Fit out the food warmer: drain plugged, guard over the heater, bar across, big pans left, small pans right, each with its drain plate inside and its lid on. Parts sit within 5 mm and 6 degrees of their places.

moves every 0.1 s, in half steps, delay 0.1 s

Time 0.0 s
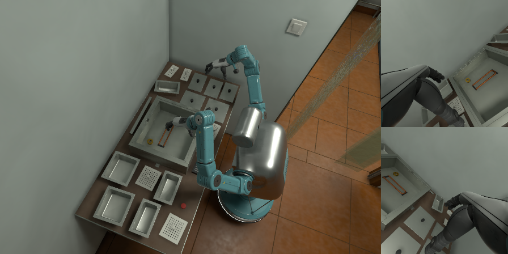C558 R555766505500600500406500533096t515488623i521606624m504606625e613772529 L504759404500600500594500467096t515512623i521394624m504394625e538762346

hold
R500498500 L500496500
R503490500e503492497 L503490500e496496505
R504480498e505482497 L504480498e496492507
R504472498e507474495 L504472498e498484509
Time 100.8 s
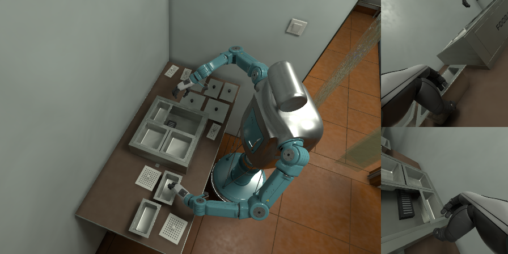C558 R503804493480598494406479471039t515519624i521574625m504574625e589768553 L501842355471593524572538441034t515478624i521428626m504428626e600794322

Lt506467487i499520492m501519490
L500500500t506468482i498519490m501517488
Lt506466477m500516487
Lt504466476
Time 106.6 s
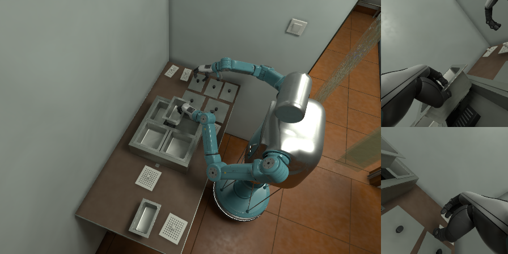C558 R535803533480598507409479534039t515519624i521574625m504574625e637780528 L508804462467591527572542444000t519455620i524442622m504446618e555795367

hold
hold
hold
hold
L503522500499500502500
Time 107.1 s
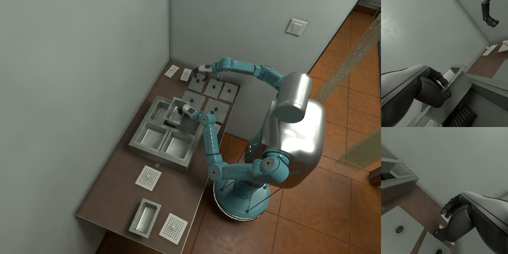C558 R535803533480598507409479534039t515519624i521574625m504574625e637780528 L508808463466590527571543445000t519455620i524442622m504446618e556797368

L506544500497500500500
L505558497497500497500
L504558495498500496500
L501554496500500494500
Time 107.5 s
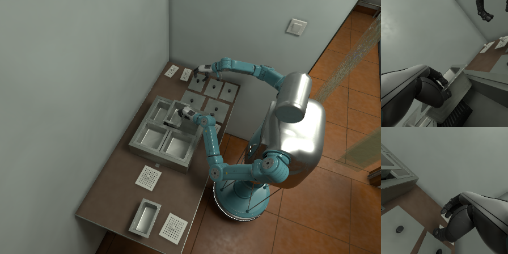C558 R535803533480598507409479534039t515519624i521574625m504574625e637780528 L509816463467591525572542444000t519455620i524442622m504446618e559799367

L501546496500500494500e504504495
L500536497497500495500
L500528500497500495500
L496516505
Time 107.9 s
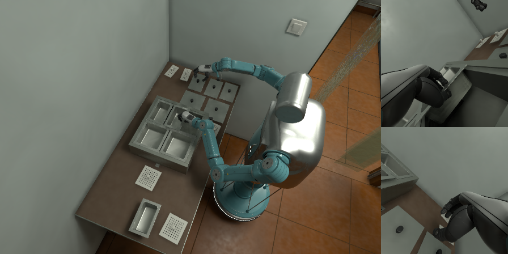C558 R535803533480598507409479534039t515519624i521574625m504574625e637779528 L509826462471593524573538444000t519455620i524442622m504446618e560800366

L492508506
L488504508
L488504508
L492504506
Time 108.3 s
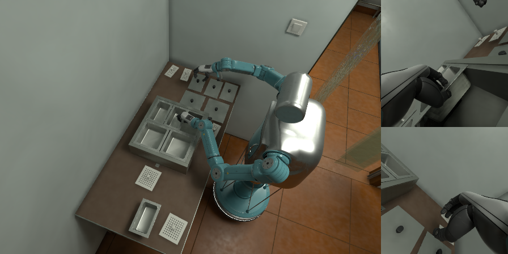C558 R535803533480598507409479534039t515519624i521574625m504574625e637780528 L508828463472593524574537443000t518455620i524442622m504446617e560800368

hold
hold
hold
Lt501482491i498510496m501508495
L496500502t500499500i500500501m500501500
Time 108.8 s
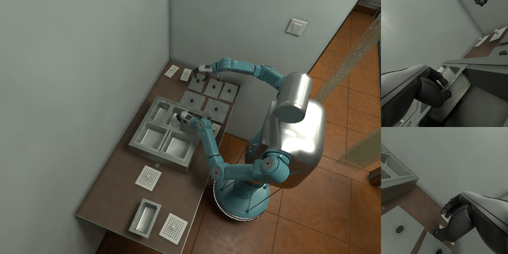C558 R535803532480598507409479534039t515519624i521574625m504574625e637780528 L508828464472593524574537444000t518456620i524442622m504447617e560800368

Lt500501500i500499500m500499500
L496500502t499501500i500498500m499498500
L497498500t499500499i500498500m499498500
L498496499t499501499i501497500m499497500
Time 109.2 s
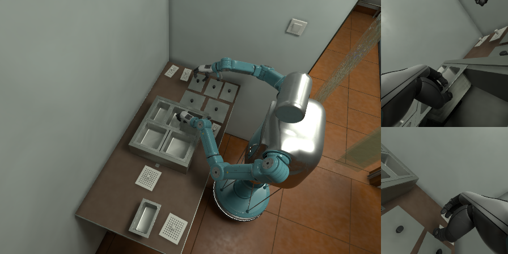C558 R535803533480598507409479534039t515519624i521574625m504574625e637780528 L507828464472593524574537443002t519460621i524441622m505445618e560799369

L501488498t498514501i500488502m500488504
L505476497t497521503i499485503m500484506
L506460500t497522503i498488503m500486506
L501448496498500499500t498510501i498495501
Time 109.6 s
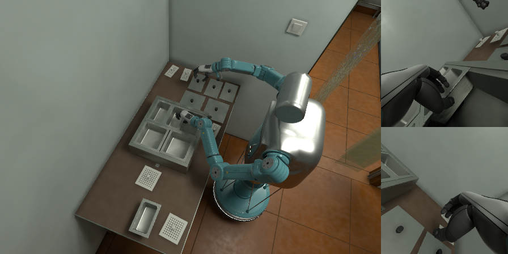C558 R535803533480598507409479534039t515519624i521574625m504574625e637780528 L508824464472593524574536443031t516476623i524428625m504432623e559799368

L494442479498500496500t499502500i498500500
L487444454500500494500t500498500m500498501
L481456425498502490500e470488440
L475468404496502486500e469484423
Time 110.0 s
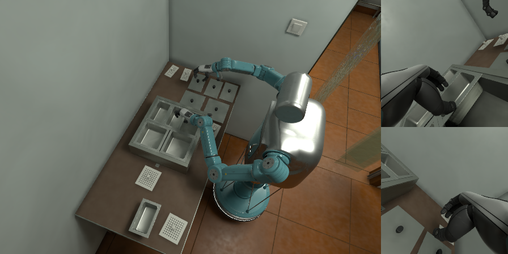C558 R535803533480598507409479534039t515519624i521574625m504574625e637780528 L506813457475594523575534443040t515481624i521426625m504427625e556797365

L472474396495500485500e472482417
L470474394495500482500
L471474393495500482500
L471474393496500483500
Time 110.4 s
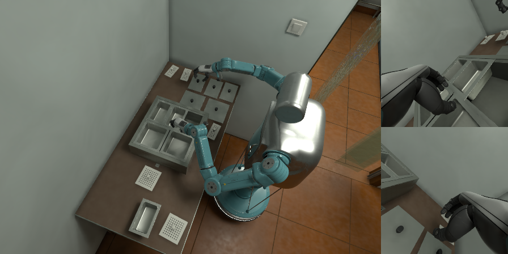C558 R535803533480598507409479534039t515519624i521574625m504574625e637780528 L501807435486597520578523442039t515480624i521426625m504426625e550793349

L471478393496500483500
L470480391495500485500
L471482393495502488500
L473484391498502490500
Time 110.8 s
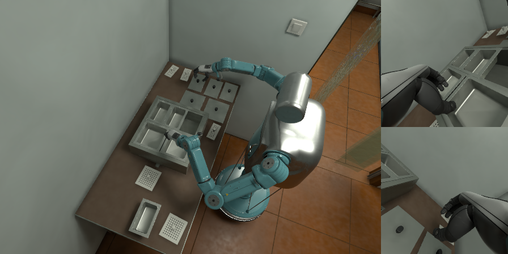C558 R535803533480598507409479534039t515519624i521574625m504574625e637780528 L495802412497598517580513441039t515480624i521426625m504426625e548788332

L473488391498500493500
L473492391498500496500
L473498391
L473502391500500503500
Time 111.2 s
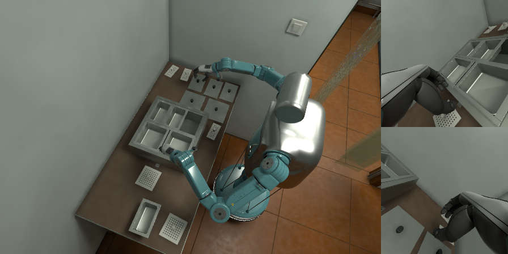C558 R535803533480598507409479534039t515519624i521574625m504574625e637780528 L490800389501599517580509440039t515480624i521426625m504426625e551782316

L473508391500500506500
L476510391502500507500
L476514391502500510500
L476518391502500513500
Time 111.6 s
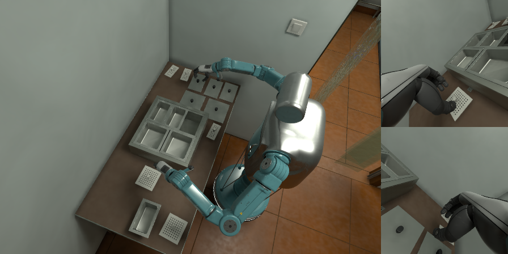C558 R535803533480598507409479534039t515519624i521574625m504574625e637780528 L484802366497598518579513440039t515480624i521426625m504426625e559777302

L476522391502500515500
L477522392504500517500
L477524392503500518500
L476526394503500518500
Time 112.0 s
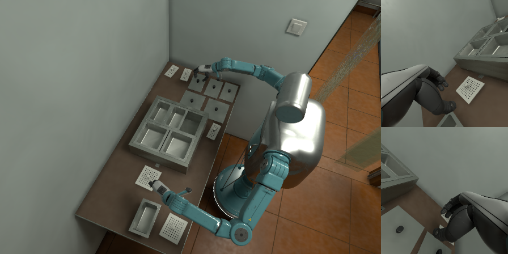C558 R535803533480598507409479534039t515519624i521574625m504574625e637780528 L479806343486597520577524441039t515480624i521426625m504426625e569772292

L476528394503502518500
L477534398504502517500
L483550413502500513500
L486564434501500508500
